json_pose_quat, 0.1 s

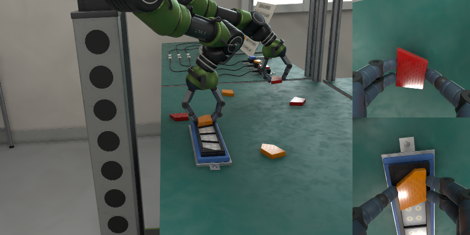R 157 -77 50, 3 3 -100, 100 0 3, 37, tips 0 -27 145, 12 28 146, -12 28 146. L 492 351 47, 15 6 -99, 94 -32 12, 38, tips 0 27 145, 12 -27 147, -12 -27 147. Base. Camera 56 -1111 420, 2 94 -34, 100 -3 -5
{"right": {"position": [0.157, -0.077, 0.050], "rotation": [0.002, 0.706, 0.708, 0.021], "gripper": 0.037, "thumb": [0.000, -0.027, 0.145], "index": [0.012, 0.028, 0.146], "middle": [-0.012, 0.028, 0.146]}, "left": {"position": [0.492, 0.351, 0.047], "rotation": [0.021, 0.808, 0.583, 0.077], "gripper": 0.038, "thumb": [0.000, 0.027, 0.145], "index": [0.012, -0.027, 0.147], "middle": [-0.012, -0.027, 0.147]}, "base": [0.000, 0.000, 0.000]}

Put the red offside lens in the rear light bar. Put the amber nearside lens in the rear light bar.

{"right": {"position": [0.157, -0.077, 0.048], "rotation": [0.003, 0.707, 0.707, 0.022], "gripper": 0.022, "thumb": [0.000, -0.023, 0.144], "index": [0.012, 0.024, 0.146], "middle": [-0.012, 0.024, 0.146]}, "left": {"gripper": 0.023, "thumb": [0.000, 0.019, 0.143], "index": [0.012, -0.020, 0.145], "middle": [-0.012, -0.020, 0.145]}}
